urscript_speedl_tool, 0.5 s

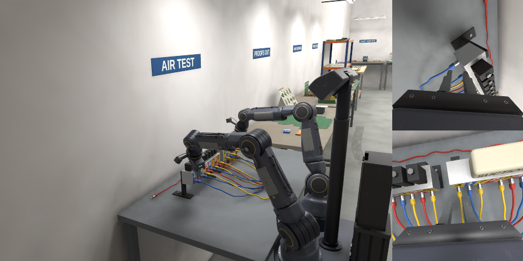R 187 583 1639, -30 93 21, 57 0 82, 24. L -19 589 1347, 3 88 48, -41 -42 81, 24. Base. Camera 746, -1 27 96, 100 4 0

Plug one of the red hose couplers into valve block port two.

speedl(in_tool([-0.033, -0.016, -0.037, -0.04, 0.04, 0.11]), a=5) # right
rq_move(198) # right
speedl(in_tool([0.060, -0.027, -0.033, -0.19, -0.24, -0.65]), a=5) # left
rq_move(198) # left
set_base([0.000, 0.000, 0.000])
